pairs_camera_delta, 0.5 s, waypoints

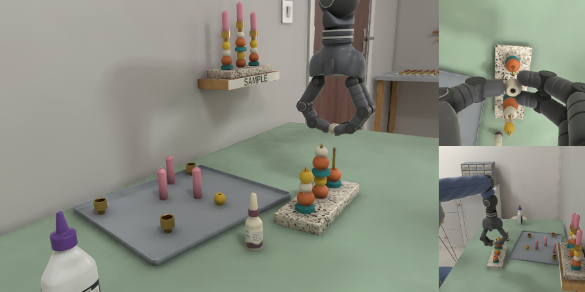R 240 -30 806, 4 96 27, 81 12 -57, 14, tips 0 -21 158, 15 16 160, -15 15 160. Base. Camera 343, -4 -96 -27

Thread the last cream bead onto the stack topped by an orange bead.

position x=+3 y=+23 z=+6 rotation rx=+0.1 ry=+0.1 rz=-0.2 grip=-14 thumb thumb_x=+0 thumb_y=+2 thumb_z=-1 index index_x=+0 index_y=-1 index_z=-1 middle middle_x=+0 middle_y=-2 middle_z=-1 | base forward=+0 left=+0 turn_left=-0.1
